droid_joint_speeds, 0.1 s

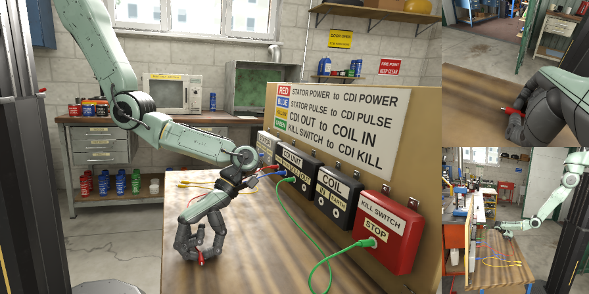R joints 27 21 57 -35 -104 163, 401 -339 -2, -2 -42 -91, -100 5 0, 0, tips 22 41 128, 25 67 131, 8 52 81, -13 49 73. Torso joints 757. Base. Camera 337 -809 395, 21 94 -26, 98 -20 4

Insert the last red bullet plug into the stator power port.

[0.00, -0.03, 0.11, -0.01, -0.06, -0.05, 1.00, 0.006, 0.019, -0.021, 0.002, -0.026, -0.020, 0.000, 0.000, -0.013, 0.000, 0.000, -0.010, 0.000, 0.000, 0.000, 0.00]
